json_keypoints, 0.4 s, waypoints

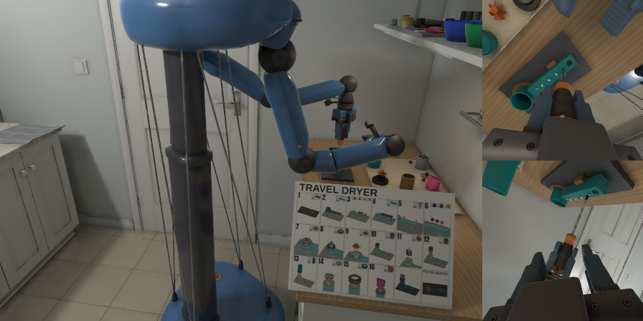R 511 -297 1021, 47 81 -34, -81 25 -52, 56. L 545 -192 1018, 0 0 -100, -98 21 0, 31. Base. Camera -721 -939 1547, 61 67 -42, 74 -67 0
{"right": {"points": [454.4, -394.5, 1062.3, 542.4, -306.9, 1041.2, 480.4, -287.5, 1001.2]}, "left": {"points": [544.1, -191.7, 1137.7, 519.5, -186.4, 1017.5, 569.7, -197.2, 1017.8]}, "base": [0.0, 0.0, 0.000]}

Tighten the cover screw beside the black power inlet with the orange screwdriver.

{"right": {"points": [454.8, -394.7, 1062.0, 542.8, -307.1, 1040.9, 480.8, -287.6, 1001.0]}, "left": {"points": [543.8, -191.1, 1136.3, 535.9, -185.3, 1016.3, 552.4, -197.3, 1016.3]}, "base": [0.1, 0.0, 0.000]}
